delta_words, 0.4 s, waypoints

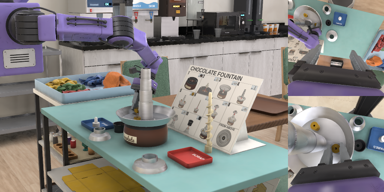R -26 419 1573, -28 87 -41, -82 1 57, 25. L -93 75 1748, 0 100 0, -53 0 85, 94. Base. Camera 537, 0 23 97, 100 0 0

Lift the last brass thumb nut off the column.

R left 2 up 1 away 1 ccw 60 tipleft 1 close 10 L down 1 near 2 B500500500
